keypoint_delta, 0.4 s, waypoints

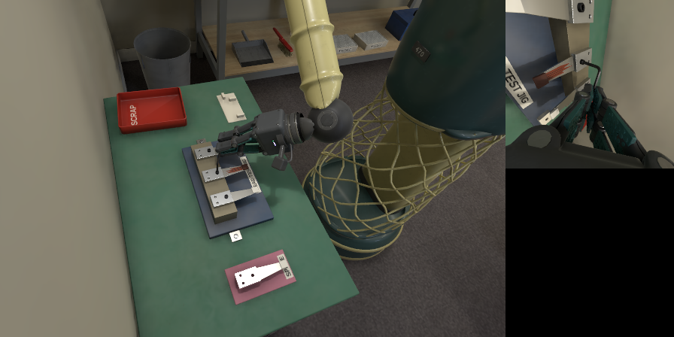R -5 511 422, -86 50 8, -49 -87 6, 3. Camera 605, 9 81 57, 99 -11 0

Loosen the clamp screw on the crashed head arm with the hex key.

R482500532501498443506506437
